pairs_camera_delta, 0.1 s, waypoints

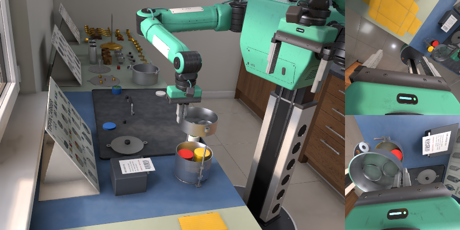R 30 15 1097, -9 88 46, -95 6 -30, 3. L 271 -86 706, -11 88 46, -59 -43 68, 110. Base. Camera 1504, 10 -88 -46

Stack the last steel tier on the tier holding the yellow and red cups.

R: position x=+2 y=+14 z=-13 rotation rx=-0.3 ry=-0.4 rz=-0.1 grip=-3 | L: position x=+0 y=-1 z=+1 rotation rx=-0.3 ry=+0.1 rz=-0.3 | base forward=+0 left=+0 turn_left=+0.0
